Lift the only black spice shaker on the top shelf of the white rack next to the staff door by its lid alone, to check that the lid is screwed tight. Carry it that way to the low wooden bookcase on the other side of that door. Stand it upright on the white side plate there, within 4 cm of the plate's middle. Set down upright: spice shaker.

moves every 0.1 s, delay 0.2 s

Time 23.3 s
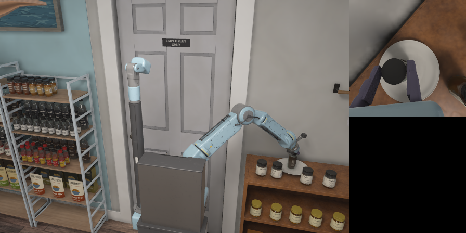C523 R684716612559569541557500418046e586637576

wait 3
R500501500500500500526
hold
R500500498
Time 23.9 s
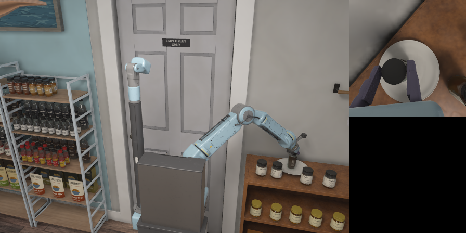C523 R684716612559569541557500418046e586637577

R498496495
R494490492
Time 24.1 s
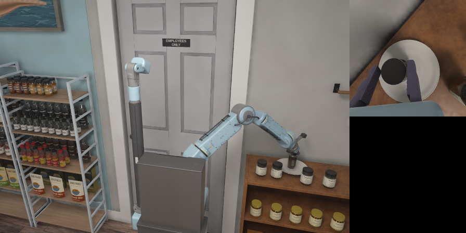C523 R684716612559569541557500418061e586637576

R489482490
R484476487
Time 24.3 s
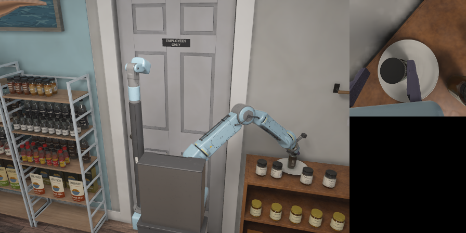C523 R683714610559569541557500418072e585635575

R479469485
R478466484
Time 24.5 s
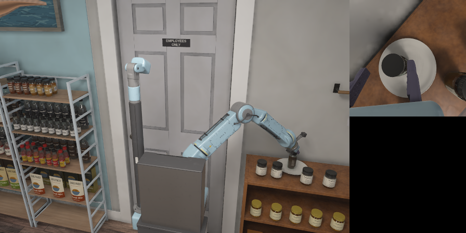C523 R679709607559569541557500418072e582629573

R479468486
R482474487
